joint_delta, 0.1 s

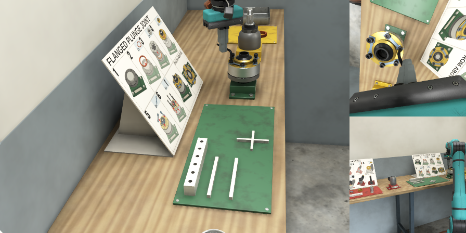R joints 40 20 76 1 84 25, 671 -512 946, 1 1 -100, 91 42 1, 0. Camera 656 686 1427, 13 -85 -51, -99 -11 -8

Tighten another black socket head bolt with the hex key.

R504499502493496498500
